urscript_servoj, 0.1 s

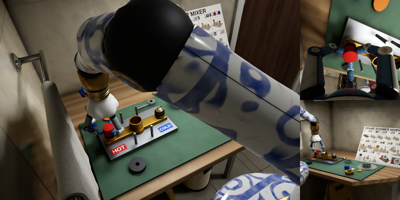R joints -50 53 -42 84 39 58 98, 555 220 69, 1 0 -100, -16 -99 -1, 29, tips 0 -23 132, 20 11 132, -19 12 131. Torso joints 527. Camera 76 300 566, 69 -34 -64, -48 -87 -6
servoj([-0.8752, 0.9264, -0.7324, 1.4649, 0.6861, 1.0059, 1.7064])
rq_move(202)
set_thumb([0.000, -0.023, 0.132])
set_index([0.020, 0.011, 0.132])
set_middle([-0.019, 0.012, 0.131])
set_torso([0.527])

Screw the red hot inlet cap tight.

servoj([-0.9048, 0.9536, -0.7841, 1.4582, 0.7364, 1.0364, 1.9806])
rq_move(229)
set_thumb([0.000, -0.020, 0.130])
set_index([0.015, 0.008, 0.130])
set_middle([-0.014, 0.008, 0.129])
